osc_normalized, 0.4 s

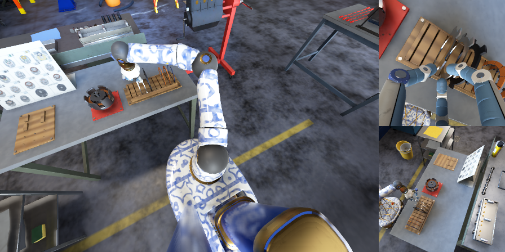R 670 136 171, 50 0 -87, 1 -100 1, 20, tips 0 -18 147, 15 9 147, -16 9 146. Base. Camera -3 122 688, 42 -21 -88, -45 -89 0

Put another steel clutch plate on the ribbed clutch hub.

[0.004, -0.013, 0.002, 0.018, -0.001, -0.014, 0.72, 0.000, 0.000, 0.000, 0.000, 0.000, 0.000, 0.000, 0.000, 0.000, 0.000, 0.000, 0.000]
